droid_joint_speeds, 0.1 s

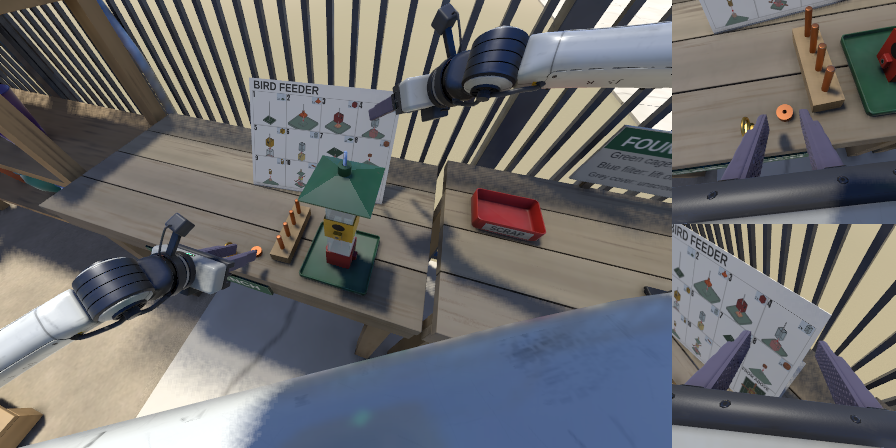R joints 118 56 -122 109 -125 43 64, 636 -257 262, 78 11 -62, 14 -99 0, 88. L joints 29 56 -54 130 -148 60 37, 449 144 64, 56 -34 -76, -51 -86 0, 42. Torso joints 402. Base. Head -12 54. Camera 142 -15 541, 58 -12 -81, -21 -98 0

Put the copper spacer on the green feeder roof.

[0.00, 0.00, 0.00, 0.00, 0.00, 0.00, 0.00, 0.31, 0.00, -0.18, -0.06, -0.21, -0.08, -0.05, -0.06, 0.67, 0.000, 0.000, 0.000, 0.00, 0.00, 0.00]
